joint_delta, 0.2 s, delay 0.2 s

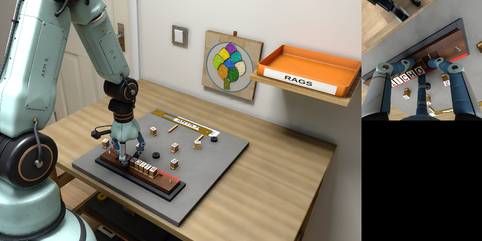R joints 19 14 137 4 20 -32, 289 -112 69, 0 -2 -100, 99 16 0, 34, tips 0 -26 146, 20 11 146, -22 13 146. Torso joints 272. Base. Camera -491 -450 739, 83 18 -53, 23 -97 4

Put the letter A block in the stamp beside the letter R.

R498470483492546508502t500500500i502502501m499500500 B500500500
